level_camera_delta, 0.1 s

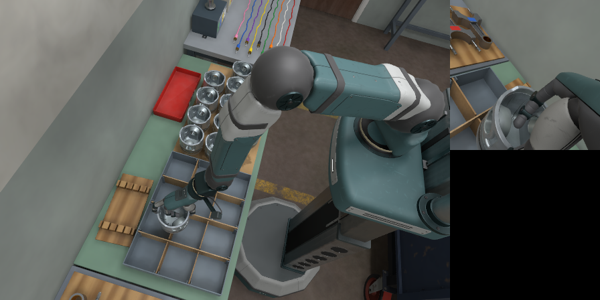R -39 882 272, 2 100 -8, -100 2 -7, 60, tips 15 7 125, 20 49 120, 4 115 123. Base. Camera 1069, 11 86 50, 99 -12 0

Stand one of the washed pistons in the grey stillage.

R456498448500492501485t500525497i500500500m501478503 B500500500
